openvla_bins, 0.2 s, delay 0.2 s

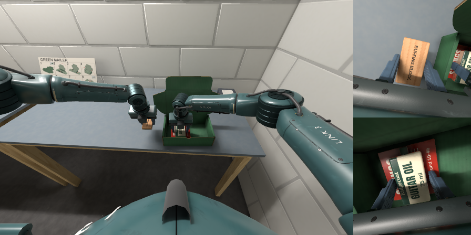R 20 68 644, 1 62 78, 100 0 -1, 65. L -145 23 595, -1 49 87, 100 0 1, 48. Base. Head 0 42. Camera 511, 0 -74 -67

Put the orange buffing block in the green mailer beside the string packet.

128 108 109 128 128 128 150 128 128 128 128 128 128 102 128 128 128 128 128
